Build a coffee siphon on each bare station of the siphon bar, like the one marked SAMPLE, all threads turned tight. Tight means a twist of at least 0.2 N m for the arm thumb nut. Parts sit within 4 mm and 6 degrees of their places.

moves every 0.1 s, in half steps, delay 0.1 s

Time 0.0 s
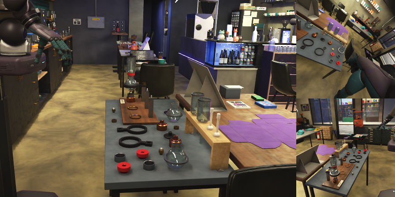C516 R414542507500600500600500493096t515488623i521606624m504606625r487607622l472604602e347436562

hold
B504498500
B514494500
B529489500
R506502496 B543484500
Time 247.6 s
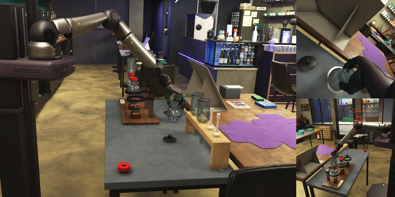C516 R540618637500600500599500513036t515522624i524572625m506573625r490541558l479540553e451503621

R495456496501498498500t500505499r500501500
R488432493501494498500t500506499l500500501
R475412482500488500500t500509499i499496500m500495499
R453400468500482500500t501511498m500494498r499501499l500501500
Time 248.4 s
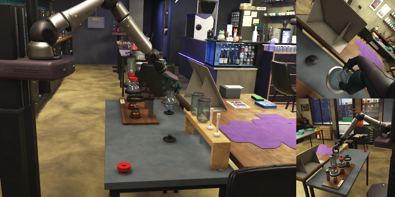C516 R529594630500600500596500528036t515521624i524572625m506573625r490543557l478542552e449471601

R398410464501470503500
R387420479499468502500t500509499m500495499
R379438502499470502500
R373458525500470500500t500506499i499497499m500496499
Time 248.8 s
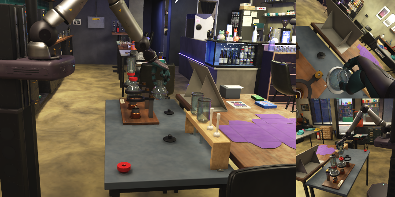C516 R512580625500600500590500544036t515522625i524573626m506574625r490543556l478542552e441455584

R375478546501474503500t500505499i499498499m500497499r500500501l501499501
R384496556501478503500t500503499m500498499r500499503l501499502
R402510553499484502500t500504499i500499500r500499503
R428524540500490500500t500507499i500497500m500496499e496504524
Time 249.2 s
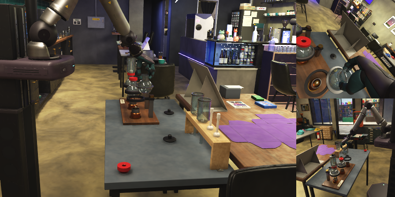C516 R493577632500600500583500556037t515521624i523573625m506574625r490542558l479541553e434450585

R455526524t501512498i500495500m500494499e508510517
R476520509t501514497i499494499m500493498r500501498l500500499e513512506
R488510501t501512498l500501498e507506505
R494502499t501510498i499495499m500494499r499501498e503504503
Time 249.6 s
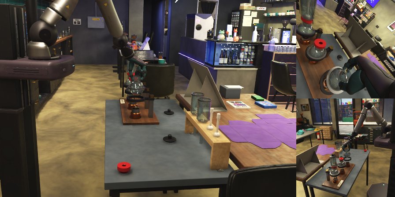C516 R485581636500600500581500559036t515522624i524572625m506573625r490542558l478541553e435452587

Rt500509498i499496499m500495499r499501498e501502503
Rt500508499
Rt500507499i500497500m501496499r500499500
Rr500499501
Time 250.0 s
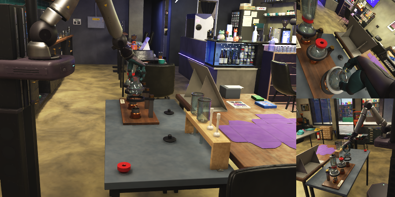C516 R485581637500600500581500559037t515521624i523572625m506573626r490543556l478542552e435452587

Rt500507499l501499501
Rt500506499i499498499m500497499r500500502
Rt500505499l501499502
Rt500504499i499499499m500498499r500499503l500499502
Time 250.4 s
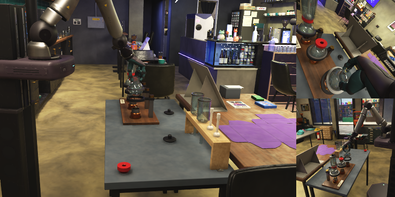C516 R485581637500600500581500559037t515521624i524572625m507574626r490542558l479541553e435452587

R498500499t500506499i500498500m500496499l500499502
R499514497502500501500t501509499i500496500m500495499r500500501l500500501
R499532497t501513497i499494499m500493498r500501498l500501499
R499544497t501512498i499494499l501501498
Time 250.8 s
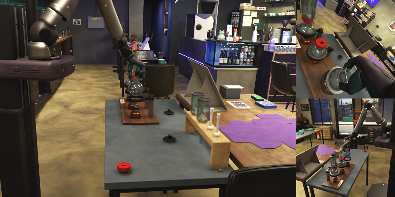C516 R485582637500600500581500559037t515521624i524572626m507574626r490541560l478540555e438453586

R499548497503500499500t500510498i499495499m500494498r500501497l501501498
R498542499t500509499i500496500m500495499l500501498
R498536499t500508499i500497499
R499528497t500507499m500496499
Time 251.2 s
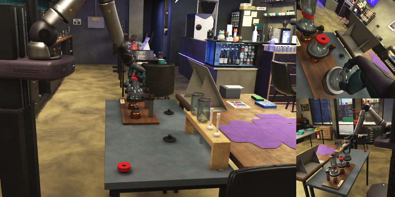C516 R485590637500600501581499559036t515521624i524572626m507573625r490543557l478541552e444459587

R496524498t500505499i499498499m500497499
R498514499t500502500i500499501m500499500
Rt500499500i500501501m500501500
Rt500497500i500503500m500503500
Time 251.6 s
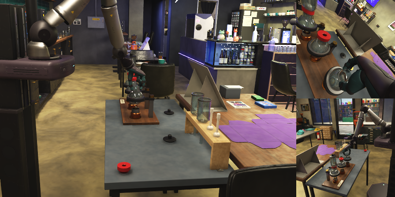C516 R485594637500600502581499559038t515520625i524573626m507574626r490543557l478542552e447461587

Rt500495500i500505500m500505500
Rt500493500i500507500m500507500r500500502l501498503
Rt500495500i500505500m500503500r500497504l500499502
Rt500498500r500498506l501498505
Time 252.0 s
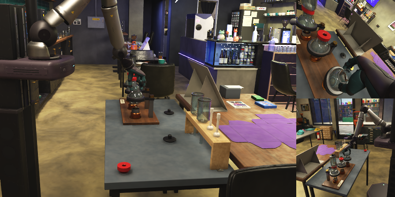C516 R485594637500600501581499559050t515515625i524579626m507580626r490542558l478540553e447462587

Rr500500504
Ri500499500r500500504l500500503
Rr500500502l500500502
Rr500500502l500500502
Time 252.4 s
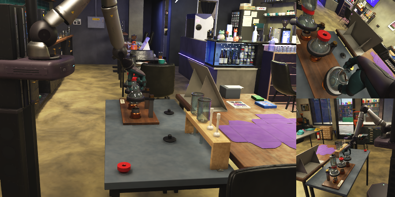C516 R485594637500600501581499559051t515514625i524580626m507580626r490541565l478539558e447462587

Rr500500502
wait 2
R497482497t500495500i500506500m500505500
R497462497
R497436488500502500500
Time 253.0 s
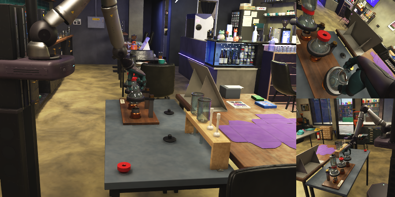C516 R485592637500600501581499559059t515510625i524584626m507584626r490540566l478539559e445460587

R497426472500508500500
R496446435500514500500
R496480395500520500500
R497514368499526502500
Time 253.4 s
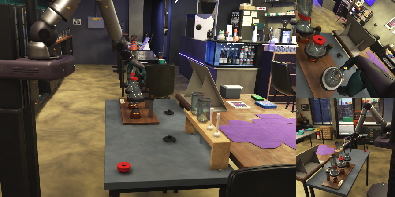C516 R485583628500600501584499554061t515509625i524585626m507585626r490540566l478539559e438452581

R497532359499528502500
R494538360500532500500
R492542359500532500500
R492544359500534500500
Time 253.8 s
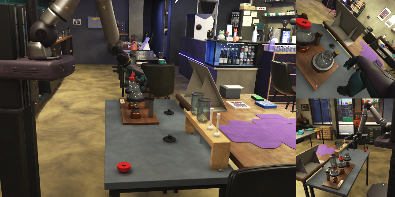C516 R484589605500600501592499538061t515509625i524585626m507585626r490540566l478539559e443454569

R494544360500536500500
R494544360498538499500
R494544360498538499500
R493546362497538501500
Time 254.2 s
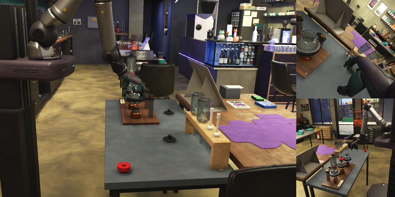C516 R484596582500600501598499518061t515509625i524585626m507585626r490540566l478539559e448459557

R494546360499538502500
R493546362500540500500
R494544360500540500500
R493544362498540499500
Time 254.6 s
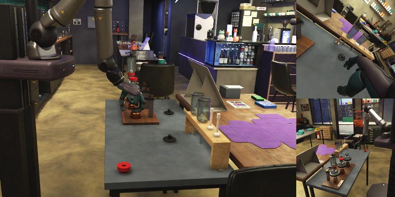C516 R483604559500600501600500496061t515509625i524585626m507585626r490540566l478539559e452466544

R494544360498538499500
R496544361498538499500
R494546360500536500500
R493546362500534500500e490544419
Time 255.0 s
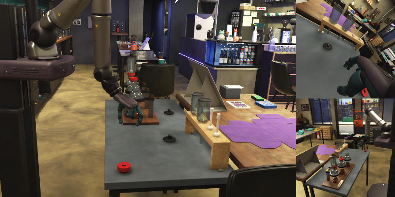C516 R482612536500600501597500474061t515509625i524585626m507585626r490540566l478539559e452473531

R493546362500534500500e486546422
R495544362498532499500e483544425
R495544362498530499500
R495542367498526499500
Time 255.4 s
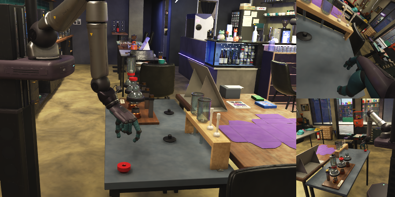C516 R482620513500600501590500456061t515509625i524585626m507585626r490540566l478539559e449480518

R495540371498522499500
R495534391500516500500
R496526415
R495516447500504500500
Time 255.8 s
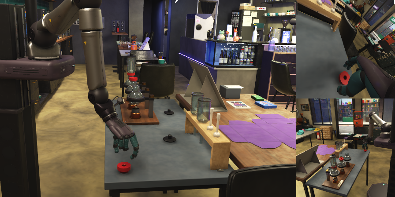C516 R481626494500600501585500447061t515509625i524585626m507585626r490540566l478539559e445487508

R497508472
hold
hold
hold
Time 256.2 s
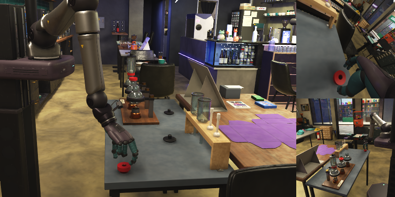C516 R481627490500600501585500447061t515509625i524585626m507585626r490540566l478539559e444488506

hold
hold
hold
hold
R498498504
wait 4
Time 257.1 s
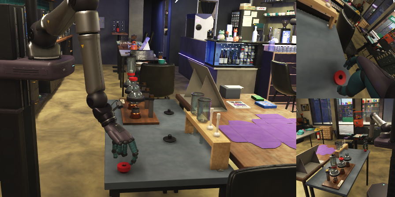C516 R481627490500600501585500447061t515509625i524585626m507585626r490540566l478539559e444488506

R499520502497502501500
R499538502
R500548504
R499542502
R499526502
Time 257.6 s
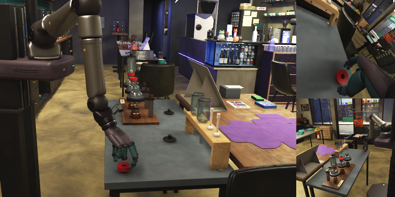C516 R481633491500600500584500446061t515509625i524585626m507585626r490540566l478539559e447495506

hold
hold
Ri500501500
Rt501505500i500499500m499497500r500500499
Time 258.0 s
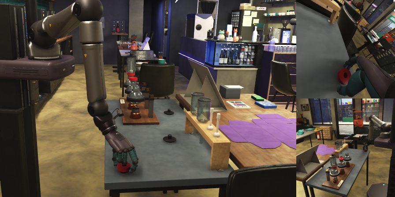C516 R481635491500600499584500446061t515509625i524586626m507585626r490540566l478539559e447496506

Rt500503500i500497500r500499500
Rm500498500
Rt500502500i500500499m500498500r499500500
Rt500509499i500498500m500495499r500501498l501500499
Rt500502500i500499500m500498500r500501500l501500500
Rt500509499i499493500m500494499r500500499l500500499
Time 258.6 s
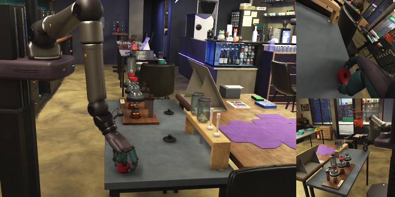C516 R481635491500600499584500446049t515517624i524583625m506579625r490540565l479539559e447496506

Rt500501500i500495500m500497500r500500501l500500501
Ri500495500m500497500
Rt500505500i500498500
Rt501514497i499495499m500494498r500500497l500500498
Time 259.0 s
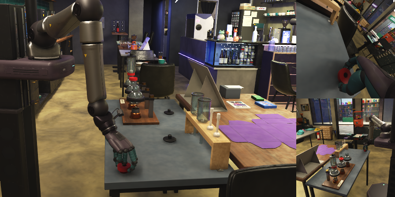C516 R481635491500600499584500446044t515518624i524576626m506577625r490540566l479539559e447496506

Rt501519496i499493499m500492498l501500497
Rt501514497i500495499m500493498r500500497
Rt500511498r500500497l501501498
Rt500508499i500496499m500494499l500500498
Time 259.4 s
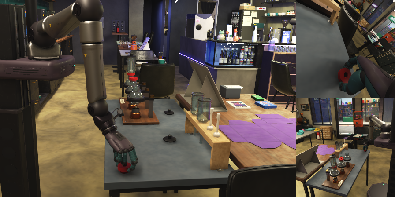C516 R481635491500600499584500446041t515520624i524576625m506577625r490540562l479540556e447496506

Rt500506499i500497499r500500497l500500498
Rt500505499i500498500m500495499r500500497l500500498
Rt500504499i499499500m500496499r500501498l500501498
R497492501t500505500
